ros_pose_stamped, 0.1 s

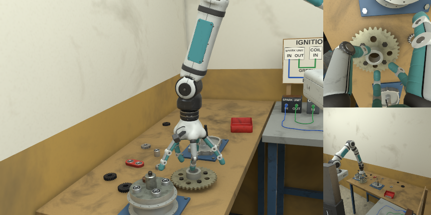R 504 -129 82, 4 -1 -100, 25 -97 2, 55, tips 0 -36 146, 99 -32 140, 21 29 146, -21 29 147, -99 -32 140. Camera 449 840 540, 13 -95 -27, -99 -12 -8
pose: {position: {x: 0.5041, y: -0.1293, z: 0.0824}, orientation: {x: 0.992, y: 0.126, z: 0.021, w: 0.006}}
gripper: {position: 0.0555}
thumb: {thumb_x: 0.0000, thumb_y: -0.0358, thumb_z: 0.1463}
index: {index_x: 0.0989, index_y: -0.0322, index_z: 0.1397}
middle: {middle_x: 0.0206, middle_y: 0.0289, middle_z: 0.1463}
ring: {ring_x: -0.0212, ring_y: 0.0290, ring_z: 0.1466}
little: {little_x: -0.0989, little_y: -0.0322, little_z: 0.1396}

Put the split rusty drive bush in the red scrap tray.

pose: {position: {x: 0.5263, y: -0.1097, z: 0.1042}, orientation: {x: 0.995, y: 0.066, z: 0.067, w: 0.018}}
gripper: {position: 0.0559}
thumb: {thumb_x: 0.0000, thumb_y: -0.0357, thumb_z: 0.1465}
index: {index_x: 0.1092, index_y: -0.0355, index_z: 0.1318}
middle: {middle_x: 0.0210, middle_y: 0.0292, middle_z: 0.1463}
ring: {ring_x: -0.0213, ring_y: 0.0294, ring_z: 0.1465}
little: {little_x: -0.1094, little_y: -0.0356, little_z: 0.1316}
